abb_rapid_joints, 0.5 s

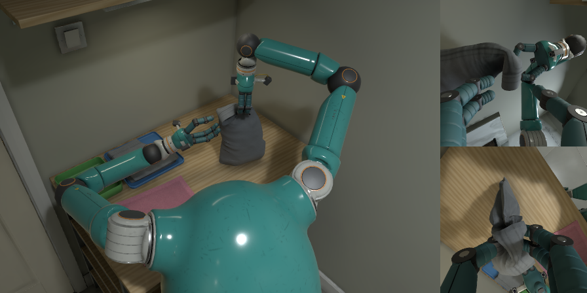R joints 140 76 -87 101 118 -99 -106, 469 -209 1079, 0 -1 -100, -95 31 0, 2, tips 0 -9 143, 12 10 145, -12 10 145. L joints 83 46 -67 97 -151 -40 29, 473 -104 1036, -8 -91 41, -25 42 87, 54, tips 0 36 146, 12 -35 147, -12 -34 147. Torso joints 395. Base. Camera -436 239 1820, 68 -28 -67, -35 -94 4
T_ROB_R: MoveAbsJ [140.1,75.6,-87.0,101.2,118.2,-99.1,-105.7], vmax, fine, tool0;
T_ROB_R: g_MoveTo 2.5;
T_ROB_R: Set_thumb [0.0,-9.4,142.9];
T_ROB_R: Set_index [11.5,10.3,145.1];
T_ROB_R: Set_middle [-11.5,10.0,145.0];
T_ROB_L: MoveAbsJ [82.9,46.1,-66.9,96.9,-151.2,-40.0,29.0], vmax, fine, tool0;
T_ROB_L: g_MoveTo 53.5;
T_ROB_L: Set_thumb [0.0,35.8,145.7];
T_ROB_L: Set_index [11.5,-35.0,146.9];
T_ROB_L: Set_middle [-11.5,-34.5,146.8];
Set_torso [395.3];
Set_base [0.0,0.0,0.0];

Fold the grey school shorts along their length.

T_ROB_R: MoveAbsJ [140.3,75.6,-86.9,101.1,118.3,-99.4,-105.8], vmax, fine, tool0;
T_ROB_R: g_MoveTo 0.0;
T_ROB_R: Set_thumb [0.0,8.1,133.6];
T_ROB_R: Set_index [11.5,-3.7,138.8];
T_ROB_R: Set_middle [-11.5,-4.3,138.7];
T_ROB_L: MoveAbsJ [84.5,45.0,-68.7,95.5,-148.1,-41.9,26.5], vmax, fine, tool0;
T_ROB_L: g_MoveTo 54.2;
T_ROB_L: Set_thumb [0.0,36.1,145.8];
T_ROB_L: Set_index [11.5,-35.4,146.9];
T_ROB_L: Set_middle [-11.5,-35.2,147.3];
Set_torso [394.3];
